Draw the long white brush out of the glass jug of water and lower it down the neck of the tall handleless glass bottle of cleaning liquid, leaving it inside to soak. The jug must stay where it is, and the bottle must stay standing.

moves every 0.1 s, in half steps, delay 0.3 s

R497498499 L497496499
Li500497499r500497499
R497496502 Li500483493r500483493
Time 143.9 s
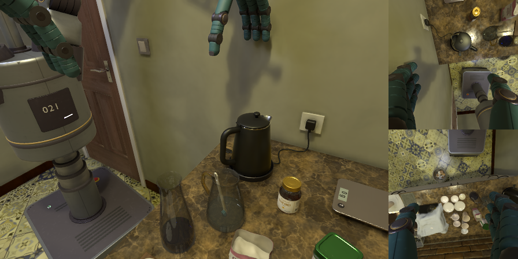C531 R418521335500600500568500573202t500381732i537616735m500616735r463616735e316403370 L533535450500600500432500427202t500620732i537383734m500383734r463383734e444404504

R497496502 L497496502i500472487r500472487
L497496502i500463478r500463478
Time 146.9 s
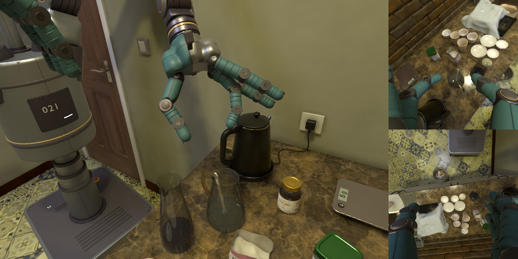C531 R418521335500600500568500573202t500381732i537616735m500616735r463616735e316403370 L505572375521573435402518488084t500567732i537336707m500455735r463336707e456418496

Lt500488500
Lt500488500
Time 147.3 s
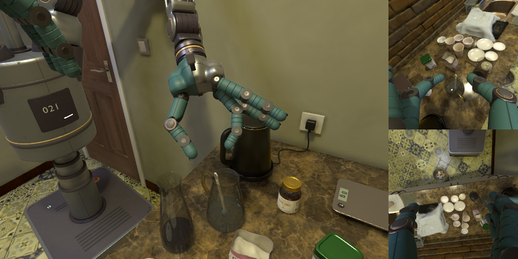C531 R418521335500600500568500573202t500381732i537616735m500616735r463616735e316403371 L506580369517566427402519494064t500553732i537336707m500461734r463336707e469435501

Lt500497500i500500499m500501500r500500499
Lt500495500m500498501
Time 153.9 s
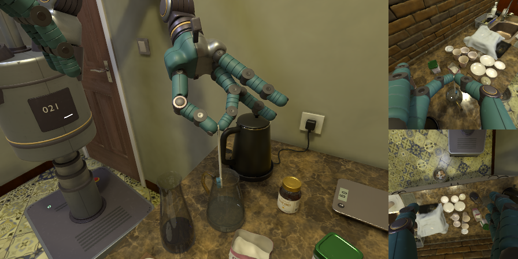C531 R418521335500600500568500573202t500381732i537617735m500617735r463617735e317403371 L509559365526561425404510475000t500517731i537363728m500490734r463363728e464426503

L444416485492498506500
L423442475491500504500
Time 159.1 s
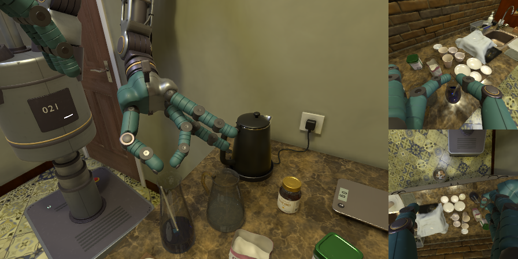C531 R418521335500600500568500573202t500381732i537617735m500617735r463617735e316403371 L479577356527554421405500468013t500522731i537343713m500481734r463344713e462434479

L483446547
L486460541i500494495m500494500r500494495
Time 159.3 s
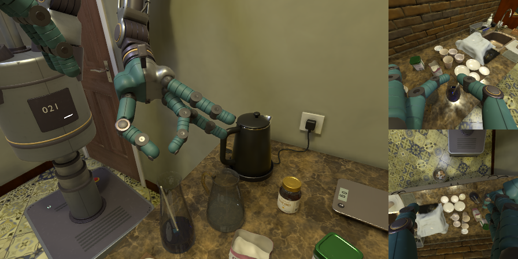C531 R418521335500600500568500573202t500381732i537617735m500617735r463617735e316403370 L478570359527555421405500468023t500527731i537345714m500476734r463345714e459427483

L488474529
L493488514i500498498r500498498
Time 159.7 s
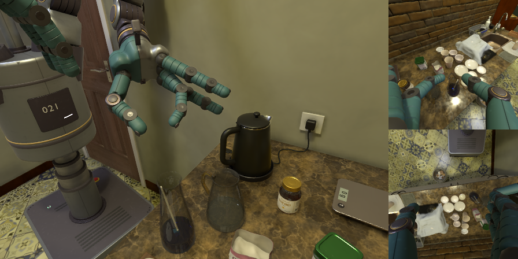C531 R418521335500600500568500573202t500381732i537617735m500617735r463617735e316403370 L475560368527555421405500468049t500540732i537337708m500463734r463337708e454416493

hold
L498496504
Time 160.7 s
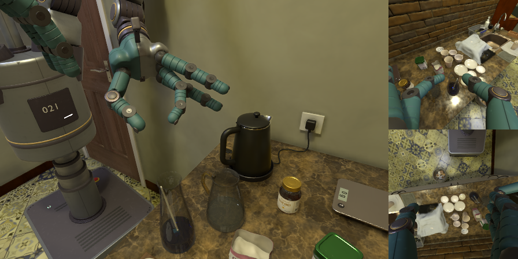C531 R418521335500600500568500573202t500381732i537617735m500617735r463617735e316403370 L474559369527555421405500468050t500541732i537336706m500462734r463336706e453415495

hold
hold
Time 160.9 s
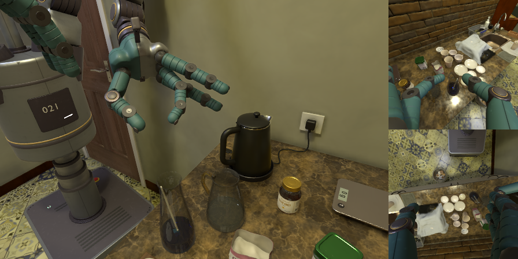C531 R418521335500600500568500573202t500381732i537617735m500617735r463617735e316403370 L474559369527555421405500468050t500541732i537336706m500462734r463336706e453415495

hold
hold
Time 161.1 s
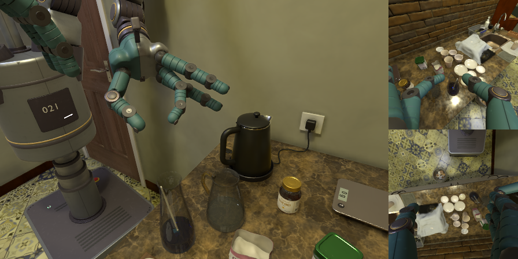C531 R418521335500600500568500573202t500381732i537617735m500617735r463617735e316403370 L474559369527555421405500468050t500541732i537336706m500462734r463336706e453415495

hold
hold
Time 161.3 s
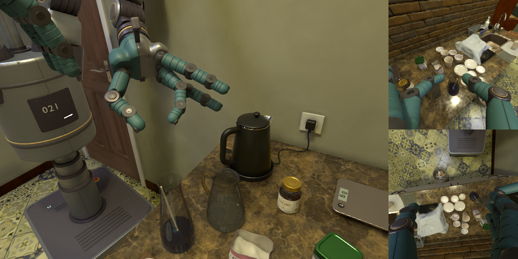C531 R418521335500600500568500573202t500381732i537617735m500617735r463617735e316403370 L474559369527555421405500468050t500541732i537336706m500462734r463336706e453415495

done
